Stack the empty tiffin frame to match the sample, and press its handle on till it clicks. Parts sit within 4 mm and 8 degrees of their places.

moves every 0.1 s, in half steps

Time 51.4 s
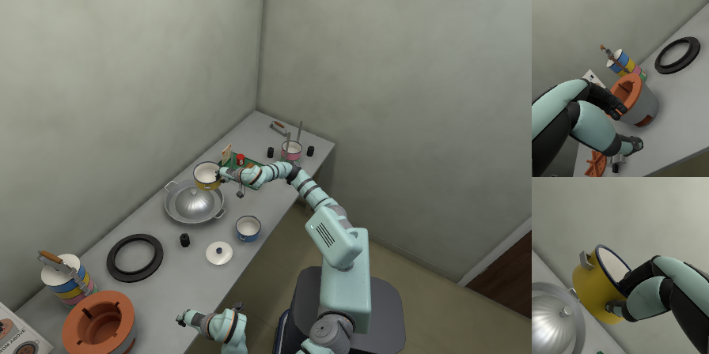C545 R471748485465588532421454541000t513533604i519545605m504546605e551754509 L465749334483598506592518466037t513486605i518436606m503436605e513769283

R527498591502536501500
R525498587504534501500
R523498580504532501500
R518498561502524501500t503513495i498493497
R513498538502516501500
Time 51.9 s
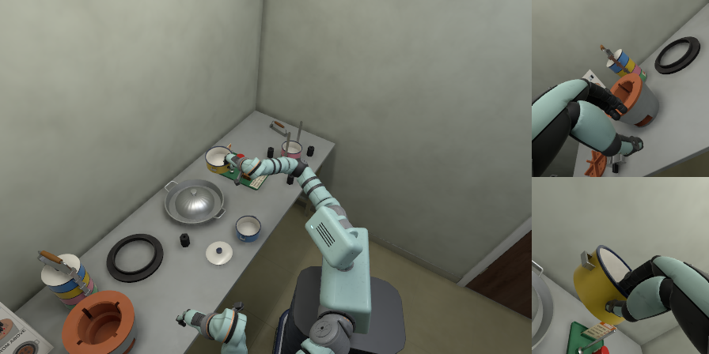C545 R476749506475587541436453561000t513533604i518545605m504546605e559752513 L465749334483598506592518466037t513486605i518436606m503436605e513769283

R508496519
hold
hold
hold
R503498497502502501500
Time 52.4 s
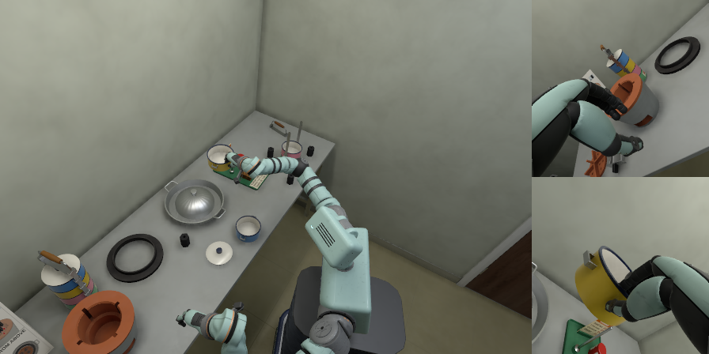C545 R477749508475587542438452562000t513533604i517546605m504546605e559752513 L465749334483598506592518466037t513486605i518436606m503436605e513769283

hold
B498494495
R503494500 B494483485
B490471475
B487460467
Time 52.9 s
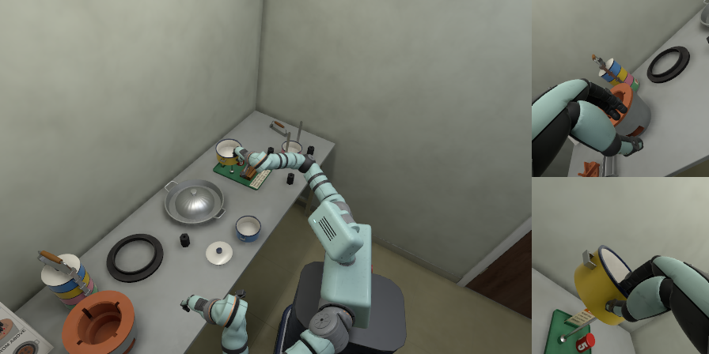C545 R488748523478587545442452565000t513533604i517546605m504546605e569752522 L467750349484598508590518461037t513486605i518436606m503436605e512769293

B484452460
B481446454
B480443451
B480442451
B480444452
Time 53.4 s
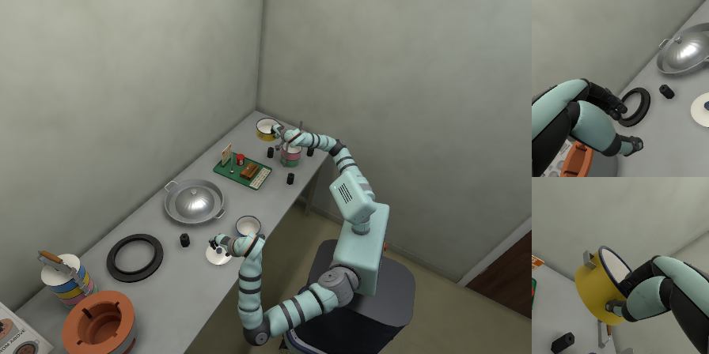C545 R534749570486587547454452575000t513533604i517546605m504546605e610752553 L482749404485598510581518445037t513486605i518436606m503436605e515769338

B481448455
B484455461
B487463468
B491474477
B496486488
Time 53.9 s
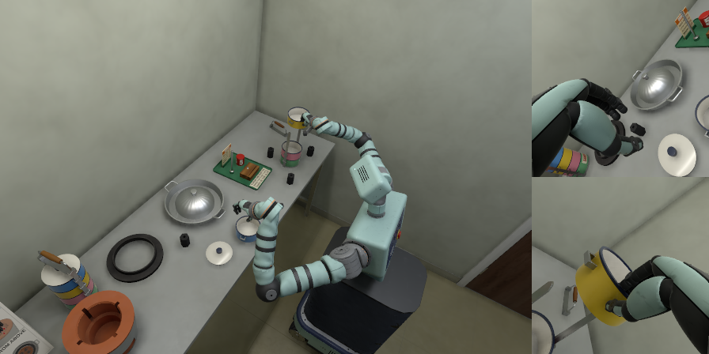C545 R570749598492587548464452580000t514533604i517546605m504545605e646752572 L498749439486598511574518435037t513486605i518436606m503436605e523769372

hold
hold
hold
hold
hold
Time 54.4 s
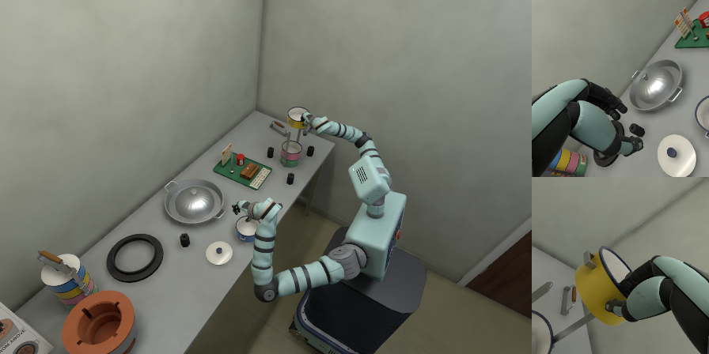C545 R569749597492587549464452580000t514533604i517546605m504545605e648752573 L497749438486598512574518435037t513486605i518436606m503436605e523769373

hold
Rt502512496i500491497
hold
R501496496
hold
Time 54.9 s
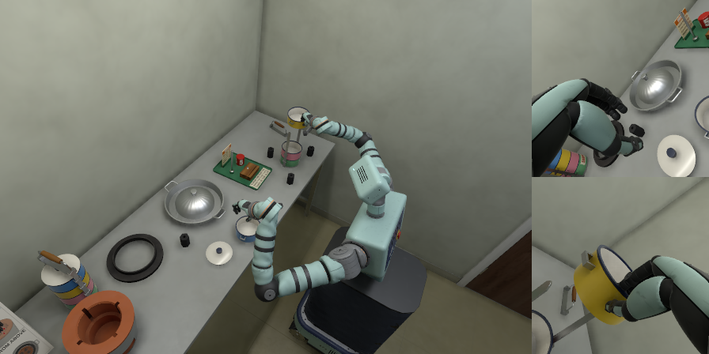C545 R569749597492587549464452580000t513533604i518545605m504545605e648752573 L497750438487598512574518435037t513486605i518436606m503436605e523769373

R503498497500498500500
R499506492500490497500
R497518487501488496500
R498530490500492497500
R499538494498494499500
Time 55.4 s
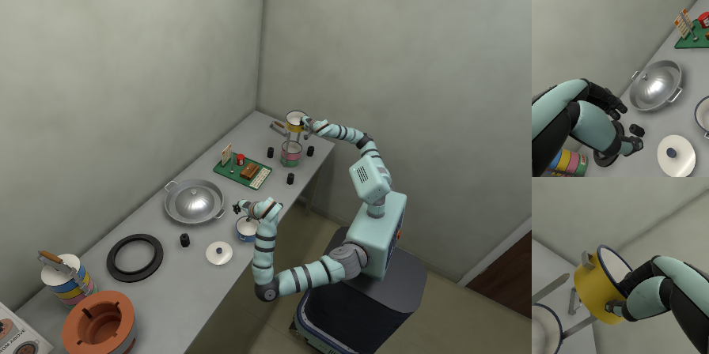C545 R568755595491587548457453578000t513533604i518545605m504545605e650754573 L497749438486598512574518435037t513486605i518436606m503436605e523769373

R503540497
R503538500
R506530505497500503500
R508520506492500507500
R506512502488500508500
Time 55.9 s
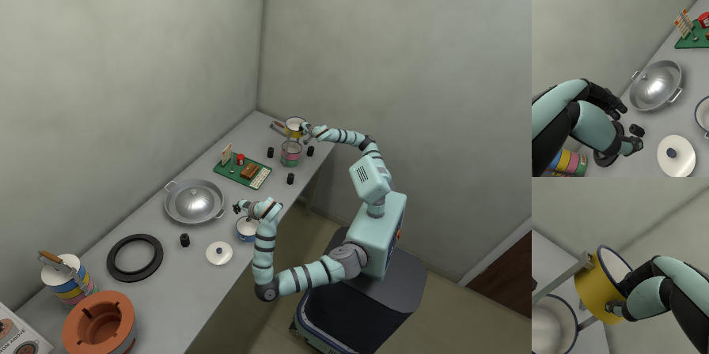C545 R569764596488589544458456579000t513533604i518545605m504545605e654757573 L497749438486598512574518435037t513486605i518436606m503436605e523769373

R503514500488500508500
R503520497491500508500
R501520496493500505500
hold
hold
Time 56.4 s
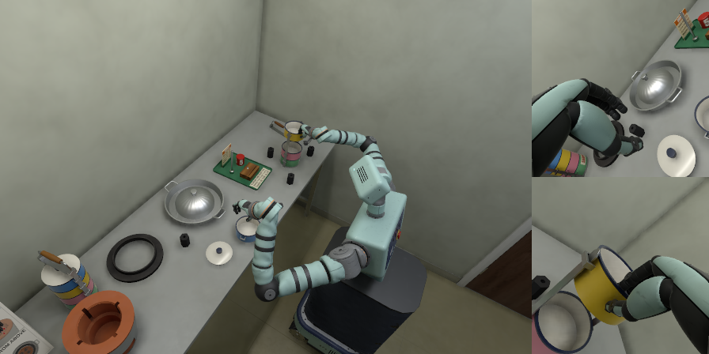C545 R569769596484591537460460582000t513533604i518545605m504545605e657759573 L497749438486598512574518435037t513486605i518436606m503436605e523769373

hold
hold
hold
R503496497
R501496496
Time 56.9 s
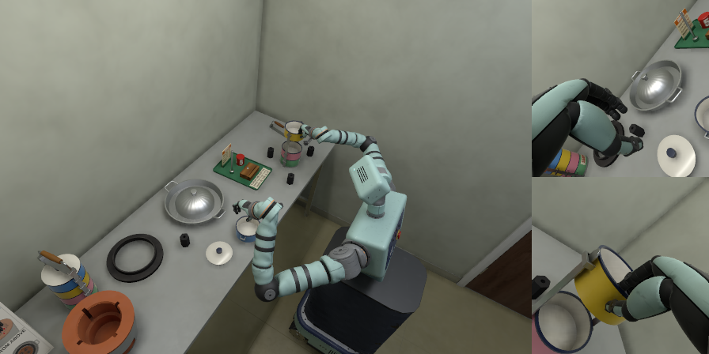C545 R569769596484591537460460582000t513533604i518545605m504545605e657759573 L497749438486598512574518435037t513486605i518436606m503436605e523769373

hold
hold
R503516500
R503540500499500502500
R503562500499502502500
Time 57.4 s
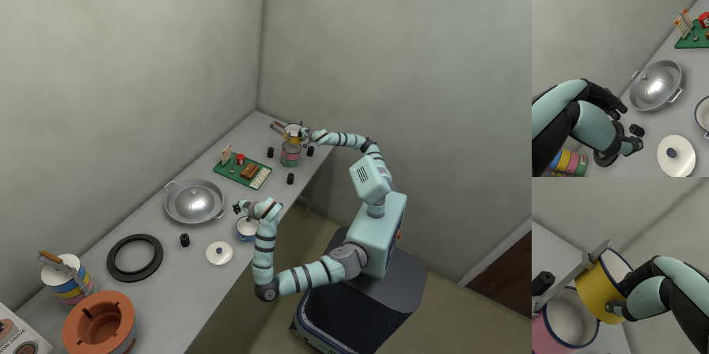C545 R569776596484592537460460582000t513533604i518545605m504545605e657760573 L497749438486598512574518435037t513486605i518436606m503436605e523769373

R501574498499502502500
R501566498
R504548498
R503532497
R501522498t501510497i500494498m500496498
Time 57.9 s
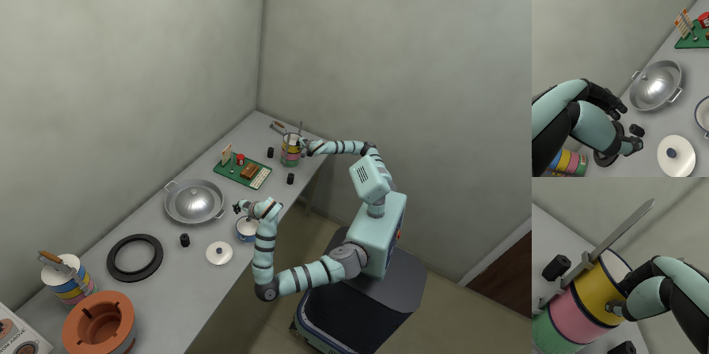C545 R568791596484592536461460583000t513533604i518545605m504545605e659767573 L497749438486598512574518435037t513486605i518436606m503436605e523769373

R501510498500500500500t500503499i500498499m500499499
Rt500499500i500501500m500501500
R501498498m500501500
Rt500498500i500502500m500502500
Rt500498500i500502500m500502500
Rt500494500i500506500m500506500
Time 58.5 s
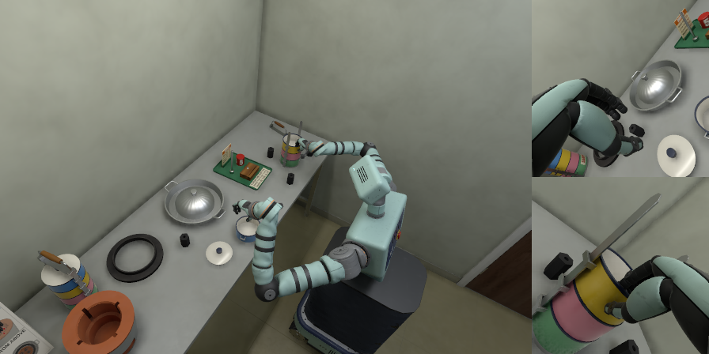C545 R568792596484592536461460583006t513530605i518548606m504548605e659768573 L497749438486598512574518435037t513486605i518436606m503436605e523769373

Rt500494500i500507500m500506500
Ri500505500
Rm499502500
hold
R501484498 L496508499
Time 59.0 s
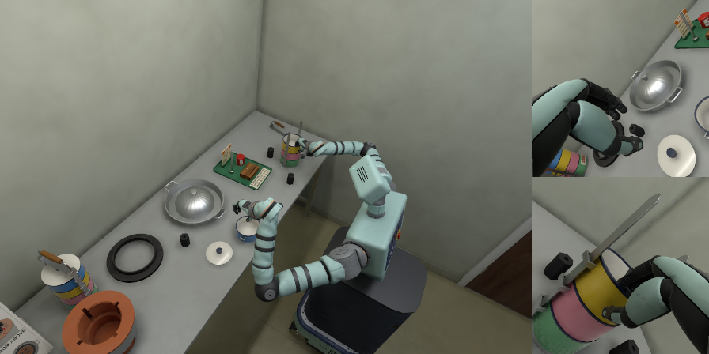C545 R568792596484592536461460583017t513525605i518554606m503554605e659768573 L497750438486598512574518435037t513486605i518436606m503436605e523769373

R503464497 L487528500
R497454482498496499500e490480502 L477552502
R487454456498490499500 L465572505e510588539
R474470430498486499500 L457586506e519600549
R466494411498482499500 L455592505e528598551
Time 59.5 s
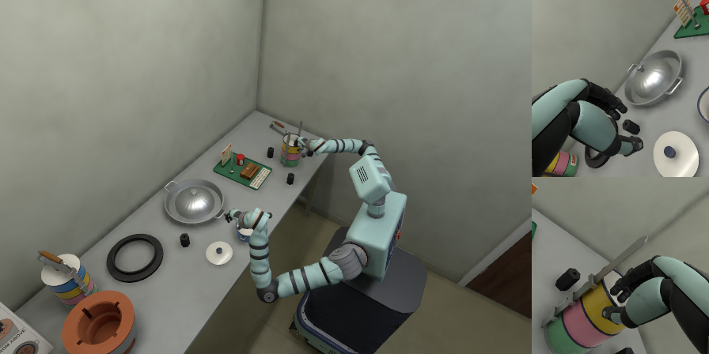C545 R564783584482592534453462580017t513525605i518554606m503554605e655765573 L487769440487598512574518435037t513486605i518436606m503436605e526787380

R463506403500480500500 L457594506e535590552
R464510401500480500500 L455594508e538580546
R465508400498478499500 L455594508499498502500e539566537
R462510400497478500500 L457594506e537556527
R462510400497480500500 L465594505e536546516
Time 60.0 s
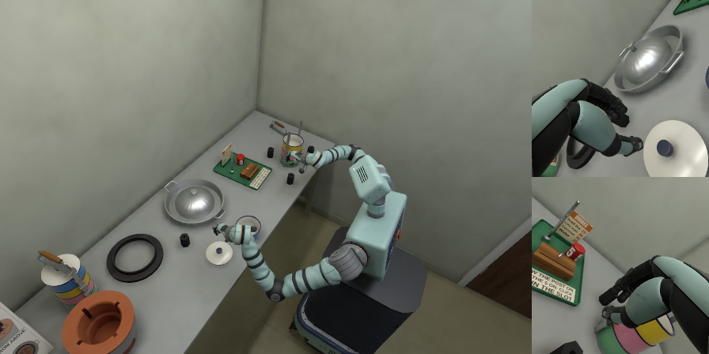C545 R553787556476593529438462569017t513525605i518554606m503554605e639771571 L475796442487598512574517435037t513486605i518436606m503436605e536808390

R462510400498480499500 L475592503e536542506
R462508400498478499500 L486576501
R464508401498478499500 L496554499
R466508403497478500500 L501528498
R464510401497478500500 L503508500
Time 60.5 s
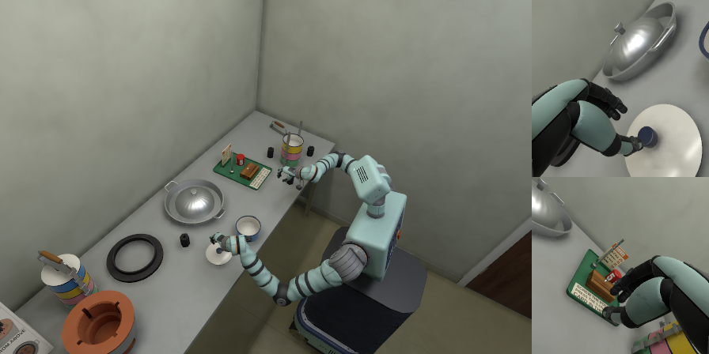C545 R541790529472593523425464555017t513525605i518554606m503554605e620777562 L472812442487598512574518436037t513486605i518436606m503436605e544816390

R464510401497480500500
R464508401498480499500e440508454
R464508401500478500500e444502452
R464508401499478502500e448504450
R466510403497478500500e450504447
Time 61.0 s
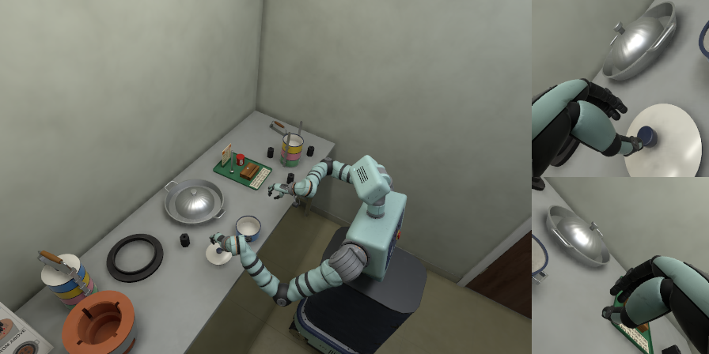C545 R530794501468594516415465540017t513525605i518554606m503554605e603780548 L472812442487598512574518436037t513486605i518436606m503436605e544816390

R466510403497478500500e454500445
R464508404497478500500e457496442
R464510404497478500500e460496442
R468524415497480500500e469502449
R474544430499480502500e483512461
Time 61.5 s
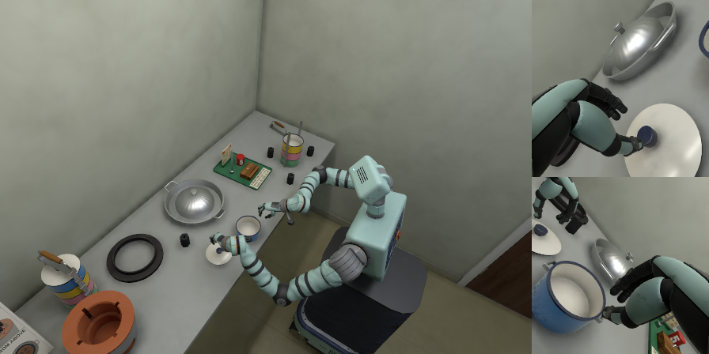C545 R520800475467594509409466523017t513525605i518554606m503554605e591779532 L471812442487598512574518436037t513486605i518436606m503436605e544816390

R486552457499484502500e496518479
R497546485497490500500e505518497
R501530498
hold
hold
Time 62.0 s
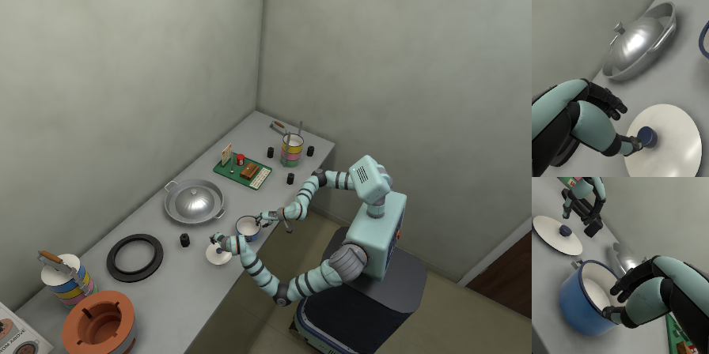C545 R518809470466594506408466517017t513525605i518554606m503554605e591783529 L471812442487598512574518436037t513486605i518436606m503436605e544816390

hold
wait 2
R502498504 L503494503
hold
R503496503
R504496501
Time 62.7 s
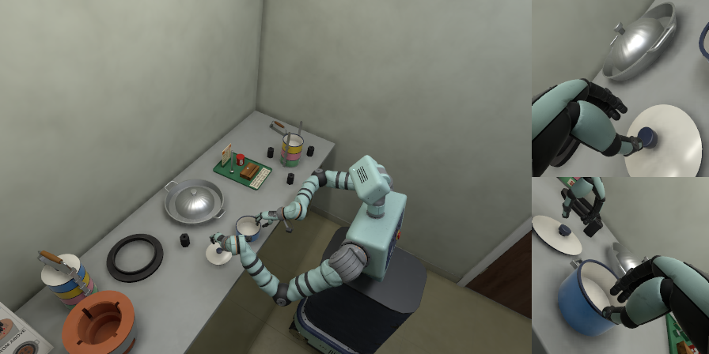C545 R518809471466594505408466517017t513525605i518554606m503554605e591783530 L471812442487598512574518436037t513486605i518436606m503436605e544816390

hold
R503500500
R503510500
R504524498502500501500
R504532498
R503534500t500504500i499495500m500496500
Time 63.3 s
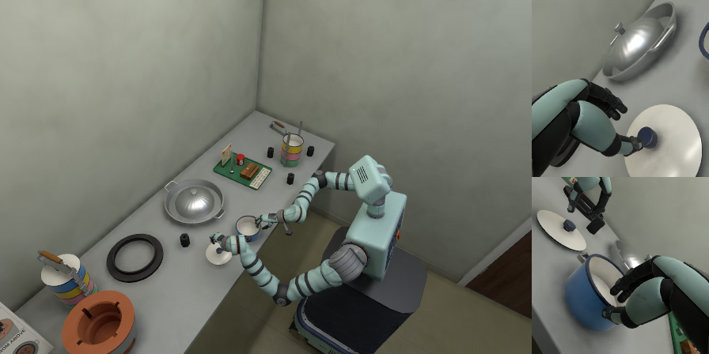C545 R518814471466594506408465517017t513525605i518554606m503554605e592786529 L472812442487598512574518436037t513486605i518436606m503436605e544816390

R503530500t500506500i499494500m500495500
R504522501i500493500m500494500e501504498
R504510501t500505500i500493500m500494500
R502500501t500505500i500493500m500494500
Rt500505500m500494500
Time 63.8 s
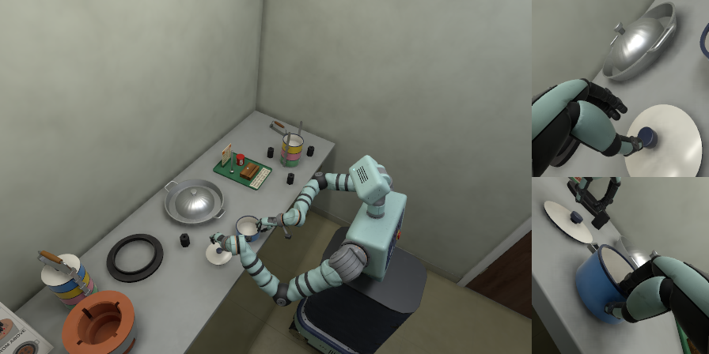C545 R518820471466594506408465517003t513531605i518546607m503546606e593788529 L471812442487598512574518436037t513486605i518436606m503436605e544816390

Rt500503499i500495498m500499499
Rt501510496i499493497m500499498
Rt502516494i499492497m500498498
Rt502517493
R504494501m501496498
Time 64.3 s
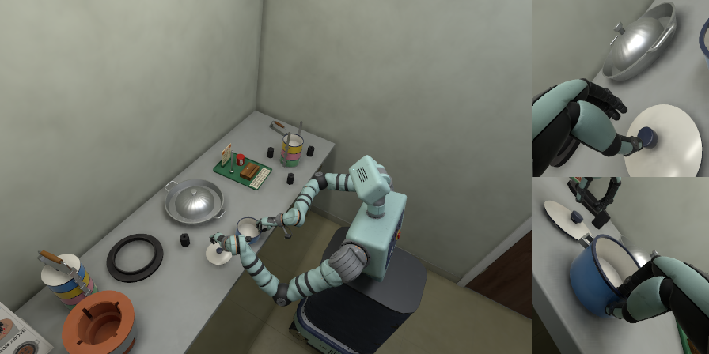C545 R518820471466594506408466517000t512531605i517541605m503545605e593788529 L471812442487598512574518436037t513486605i518436606m503436605e544816390

R504484501500500503500t503515495
R503470500502500504500
R503460500502500507500
R506456499501500508500
R504462501501500508500
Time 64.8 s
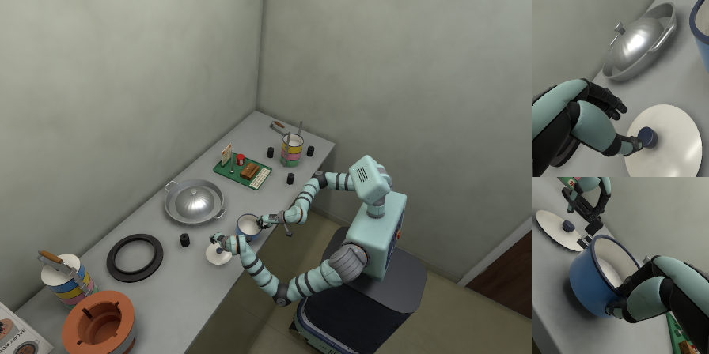C545 R518812471462592507409462516000t511531605i517541605m504545605e592786529 L471812442487598512574518436037t513486605i518436606m503436605e544816390

R503472500501500506500t504516494i500495498
R503484500
hold
hold
hold
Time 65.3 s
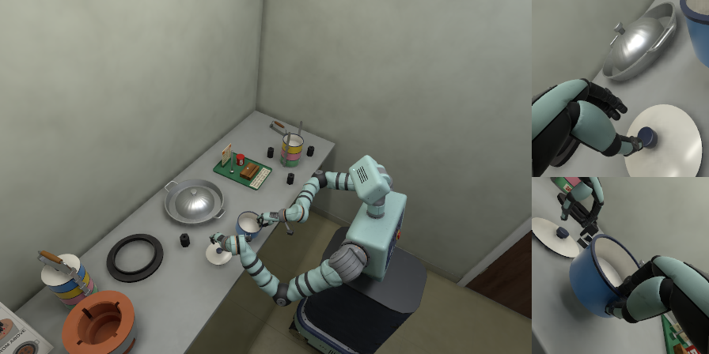C545 R518809471460592508410460516000t512531605i518541605m504545605e592785529 L471812442487598512574518436037t513486605i518436606m503436605e544816390

R505494504
R510484516502502501500e501490514
R516470531500504500500e507484526
R524454550498506499500t505516494i499496498e515482538
R530442565501508498500e521478548
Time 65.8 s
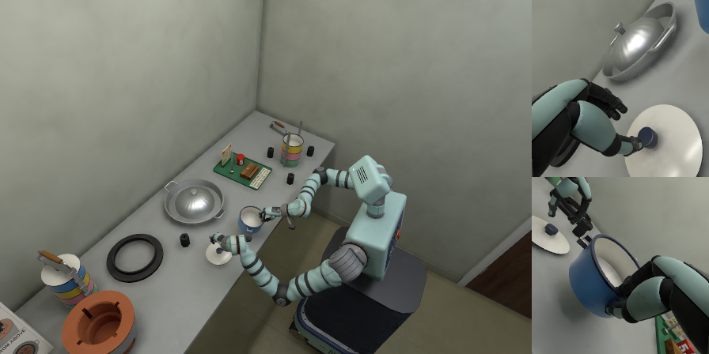C545 R521803477461592508410460519000t512531605i518541605m504545605e594783535 L471812442487598512574518436037t513486605i518436606m503436605e543816390

R533436573503508497500e525474551
R534432576501508496500e527468553
R535430577501510496500e530464552
R535430577503510497500e534462550
R535430577503510497500e538458549
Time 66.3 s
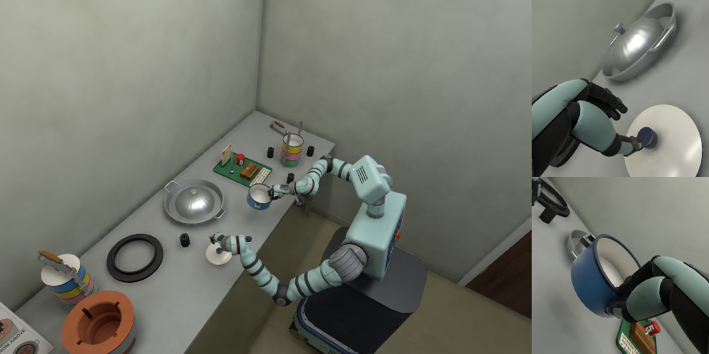C545 R530786498465593513410463525000t512531605i517541605m504545605e602774550 L471812442487598512574518436037t513486605i518436606m503436605e543816390

R535432577501510496500e539456547
R534432579501510496500
R534432579501510496500
R534430579503510497500
R535430577503510497500 L503496500
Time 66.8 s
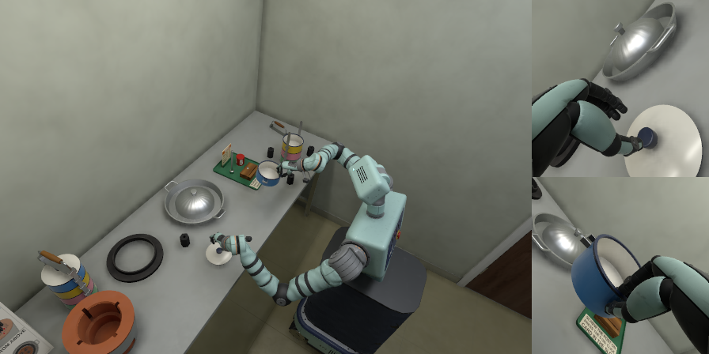C545 R539768520470594516412467533000t512531605i517541605m504545605e615761562 L471812442487598512574518436037t513486605i518436606m503436605e543816390

R536430576501508496500
R535432577501508496500
R535432577501510496500
R534432576501510498500
R534432576503510497500t506516494
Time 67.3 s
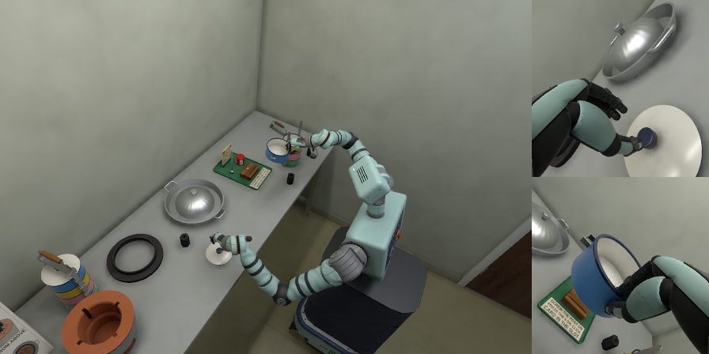C545 R549750542475595519413470540000t513531605i517541605m504545605e630750568 L472812442487598512574518436037t513486605i518436606m503436605e543816390

R534432576503510497500e532478508
R535432575503508497500e525482505
R535438577501508496500
R537448584503510497500
R540464587503510497500
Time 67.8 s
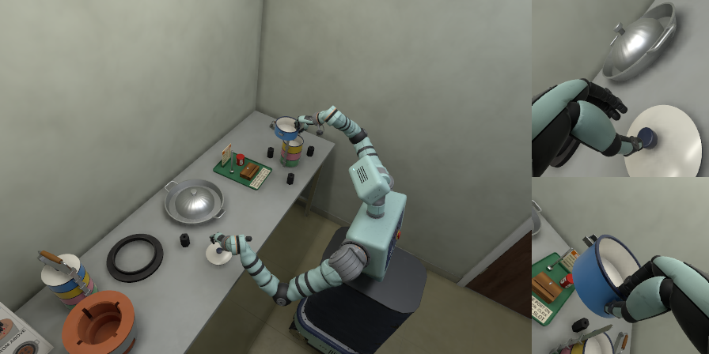C545 R559734564481596521416473547000t513531605i518542605m504545605e639743570 L472812442486598512574518436037t513486605i518436606m503436605e543816390

R541488590503510497500
R539512591503512497500
R539530588503510497500e538534510
R537542584503510497500
R534546579501510496500
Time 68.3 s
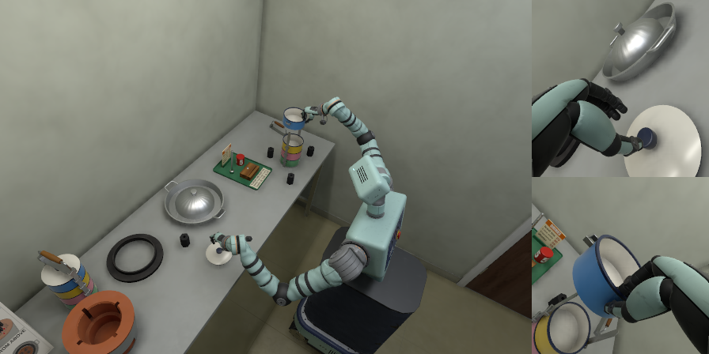C545 R569739590487596524420476554000t513531605i518542605m504545605e651749573 L472812442487598512574518436037t513486605i518436606m503436605e543817390

R533540570503508497500
R527530553503506497500
R518518532
R509506515
hold
